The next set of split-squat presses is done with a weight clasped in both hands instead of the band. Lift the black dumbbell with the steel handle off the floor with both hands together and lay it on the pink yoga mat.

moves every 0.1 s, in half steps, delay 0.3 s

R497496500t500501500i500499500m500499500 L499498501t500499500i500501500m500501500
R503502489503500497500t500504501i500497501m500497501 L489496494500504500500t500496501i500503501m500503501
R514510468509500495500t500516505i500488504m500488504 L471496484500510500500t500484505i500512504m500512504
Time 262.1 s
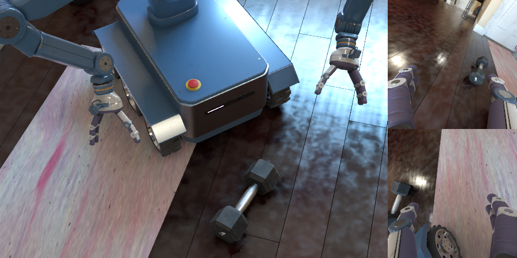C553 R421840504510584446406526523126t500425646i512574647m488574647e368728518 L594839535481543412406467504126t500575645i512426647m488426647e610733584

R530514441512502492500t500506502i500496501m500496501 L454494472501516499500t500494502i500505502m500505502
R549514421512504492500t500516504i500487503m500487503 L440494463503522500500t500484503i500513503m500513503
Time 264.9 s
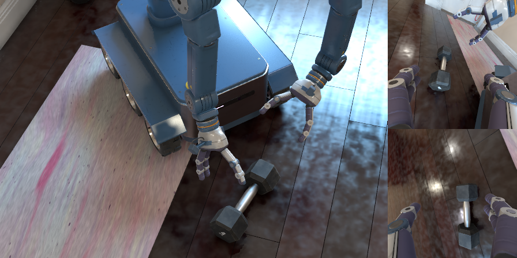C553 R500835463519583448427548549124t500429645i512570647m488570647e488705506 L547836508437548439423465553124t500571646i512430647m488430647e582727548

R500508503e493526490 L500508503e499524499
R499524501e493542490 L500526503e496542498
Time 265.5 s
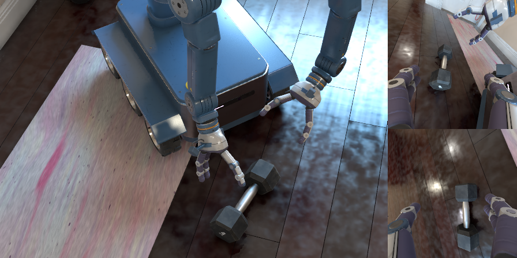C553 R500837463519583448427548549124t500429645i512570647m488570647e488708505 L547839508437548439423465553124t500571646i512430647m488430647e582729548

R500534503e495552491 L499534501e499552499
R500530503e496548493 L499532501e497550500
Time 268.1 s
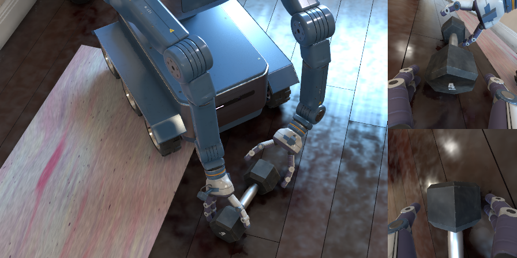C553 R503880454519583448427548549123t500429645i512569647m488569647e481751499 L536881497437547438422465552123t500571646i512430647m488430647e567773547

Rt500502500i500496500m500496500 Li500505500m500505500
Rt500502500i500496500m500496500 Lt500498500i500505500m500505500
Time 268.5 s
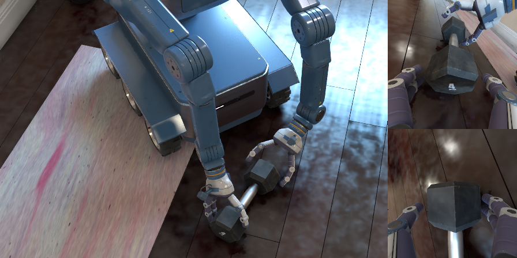C553 R503880454519583448427548549111t500435646i512564647m488564647e481751499 L536881497437547438422465552111t500565646i512437647m488437647e567773547

Rt500503500i500496500m500496500 Lt500497500i500505500m500505500
Rt500503500i500496500m500496500 Lt500497500i500505500m500505500
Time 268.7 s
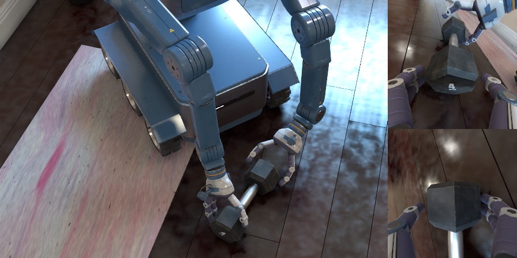C553 R503880454519583448427548549106t500437646i512560647m488560647e481751499 L536881497437547438422465552106t500564646i512441647m488441647e567773547

Rt500503500i500496500m500496500 Lt500496500i500505500m500505500
Rt500503500i500495500m500495500 Lt500496499i500499500m500505500
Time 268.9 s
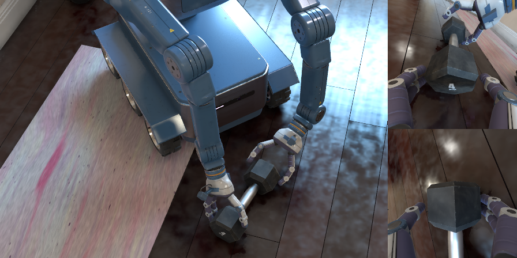C553 R503880454519583448427548549102t500439646i512558647m488558647e481751499 L536881497437547438422465552101t500561646i512444647m488444647e567773547

Rt500499500i500501500m500495500 Lt500496499i500499500m500505500
Rt500506501i500495501m500495501 Lt500496500m500500501
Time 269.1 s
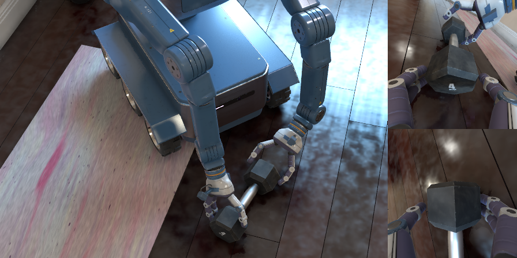C553 R503880454519583448427548549099t500440646i512556647m488556647e481751499 L536881497437547438422465552098t500560646i512445647m488446647e567773547

Rt500519501i500485501m500486501 Lt500496500m500499500
Rt500532498i500475499m500476499 Lt500496500
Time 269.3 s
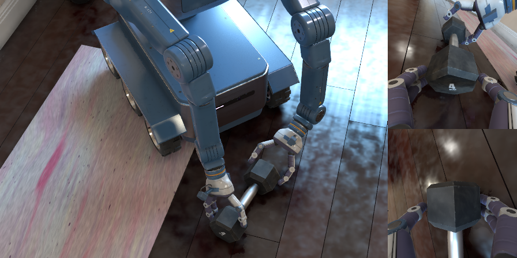C553 R503880454519583448427548549096t500442646i512555647m488555647e481751499 L536881497437547438422465552094t500557646i512445646m488448647e567773547

Rt500530496i500474498m500474498 Lt500497500
Rt500531494i500471497m500471497 Lt500499500
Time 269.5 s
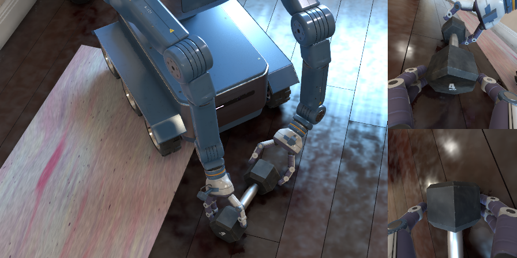C553 R503880454519583448427548549092t500445646i512554647m488554647e481751499 L536881497437547438422465552091t500554645i512444646m488447647e567773547

Lt500490501i500511501m500510501
Ri500471497 Lt500476499i500521501m500520500
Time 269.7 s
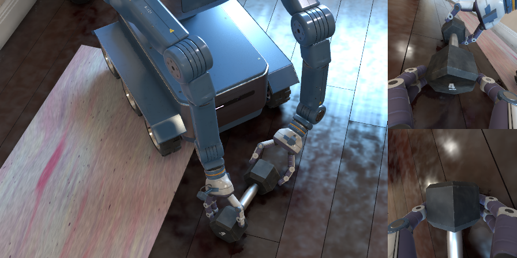C553 R503880454519583448427548549084t500450647i512552647m488552647e481751499 L536881497437547438422465552090t500552645i512444646m488447647e567773547

Rt500531495 Lt500466495i500529499m500528498
hold
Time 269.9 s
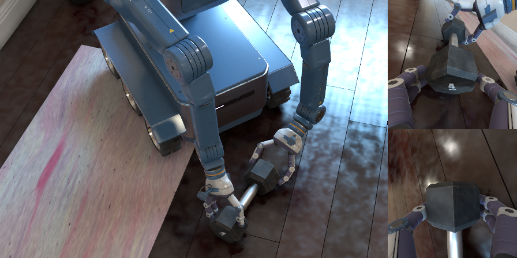C553 R503880454519583448427548549084t500451646i512552647m488551647e481751499 L536881497437547438422465552090t500552645i512444646m488447647e567773547

Lt500465494i500529498m500527497
Lt500466494
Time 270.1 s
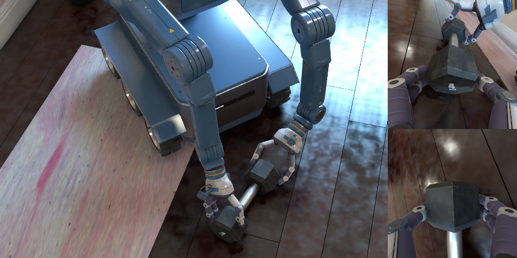C553 R503880454519583448427548549084t500451646i512551647m488551647e481751499 L536881497437547438422465552086t500551646i512446647m488449647e567773547

hold
R500492500 L499496501
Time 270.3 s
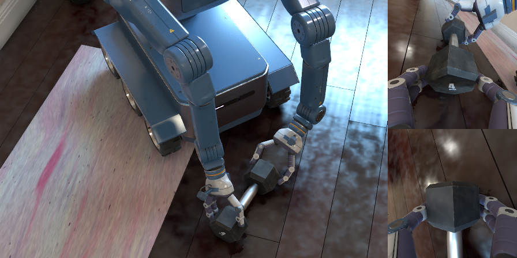C553 R503880454519583448427548549084t500450646i512551647m488551647e481751499 L536881497437547438422465552085t500550646i512446647m488449647e567773547

R500486500 L499488501
R500474500 L497476503
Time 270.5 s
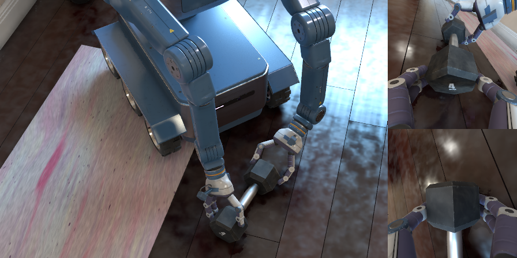C553 R503880454519583448427548549084t500450646i512551647m488551647e481751499 L536881497437547438423465552085t500550646i512447647m488450647e567773547

R496450501499502499500 L496452501
R487422501499504499500 L492426497497502500500
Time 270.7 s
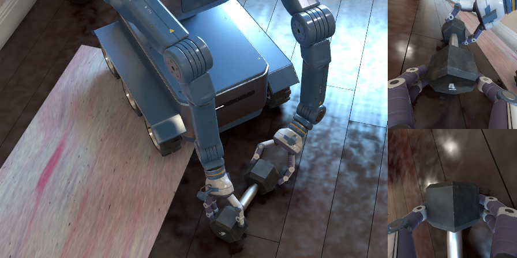C553 R503880454519583448427548549084t500450646i512551647m488551647e481751499 L536881497437547439422465552084t500550646i512447647m488449647e567773547

R466404502496508498500 L478412494496508501500
R440396515497514500500 L462408498496514501500
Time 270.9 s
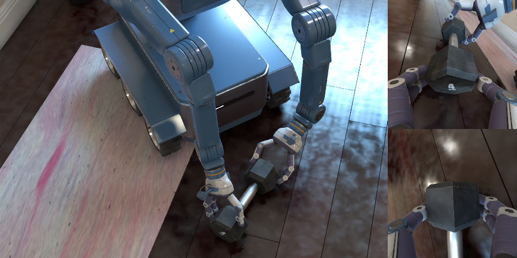C553 R503880454519583448427547549084t500451646i512551647m488551647e481750499 L535881498437548439422464552084t500549646i512446647m488449647e567771546

R420412523500518500500 L449422499494516503500
R412428523499522499500 L442436494493518504500
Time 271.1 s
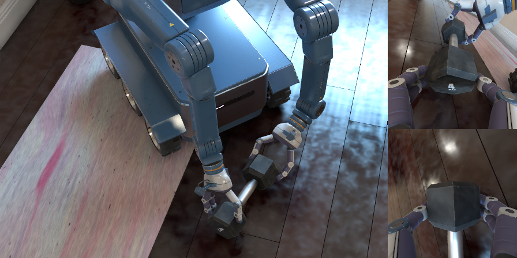C553 R501872455519583448428548551084t500451646i512552647m488552647e482744499 L534872497436548439423464553084t500549646i512446647m488449647e567765544

R403452528500524500500 L435456495494520505500
R404460527499522501500 L435466495493518507500
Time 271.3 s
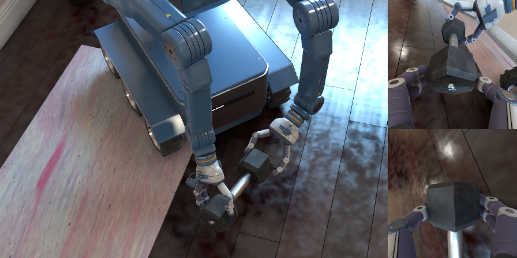C553 R494863457516583447431548554084t500452646i512552647m488552647e481735498 L529865497433547443426465557084t500549646i512446647m488449647e566757541

R402466530499524501500 L431474497490518507500
R403474531497524500500 L431480497491518508500
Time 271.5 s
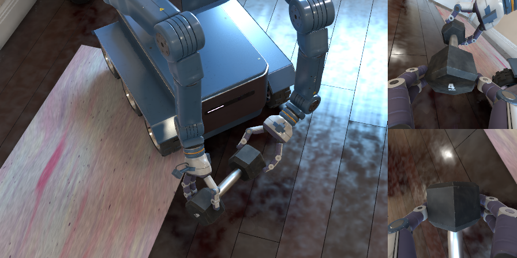C553 R484858459512583446435548559084t500452646i512552647m488552647e477728496 L523860497428545447431465563084t500549646i512446647m488449647e562753539

R401482535500524500500 L429486498491518508500
R403488537500524500500 L428492499491516508500
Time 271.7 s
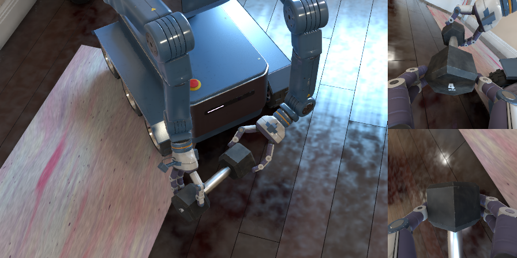C553 R474856462508583445440548564084t500452646i512552647m488552647e472726494 L515858496424542451436464569084t500549646i512446647m488449647e558752537

R403494540499524501500 L425498502493516510500
R404500544499522501500 L425504505493516510500
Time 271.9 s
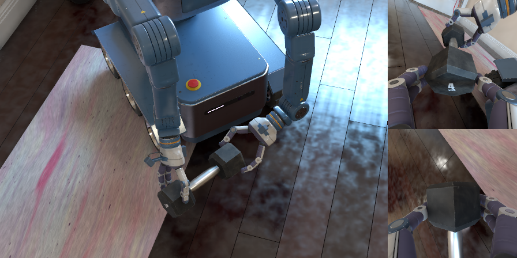C553 R466855464504583445444548568084t500452646i512552647m488552647e464725490 L510857496420539454441465572084t500549646i512446647m488449647e554753536

R408506543499522501500 L426510506493516510500
R410516544500522500500 L428518508494514508500
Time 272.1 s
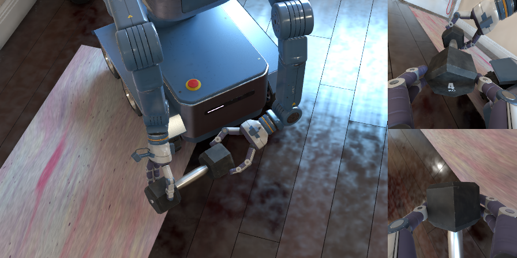C553 R454855468499583445451548573084t500452646i512552647m488552647e455726487 L500857496416535460448465578084t500549646i512446647m488448647e550755536

R415530547500520500500 L430532511494514508500
R427540545497516500500 L439542514496512507500
